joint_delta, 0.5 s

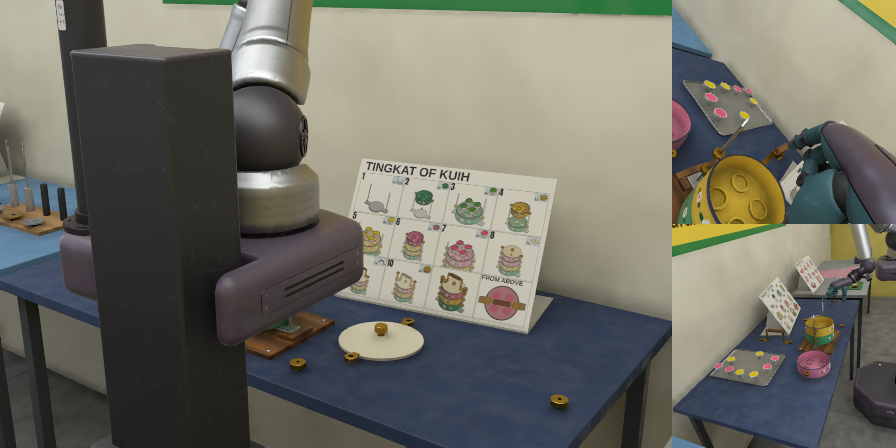R joints -30 49 34 132 37 -68 -28, 344 338 235, 34 16 -93, 82 45 37, 72, tips 15 -12 123, 16 106 123, 6 44 75, -10 40 68, -21 39 63. Torso joints 836. Base. Camera -652 -641 659, 77 57 -30, 59 -80 -1

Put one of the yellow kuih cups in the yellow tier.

R499501500498501501499500t500500500i500500500m500500499r500501498l500501497 B508541499
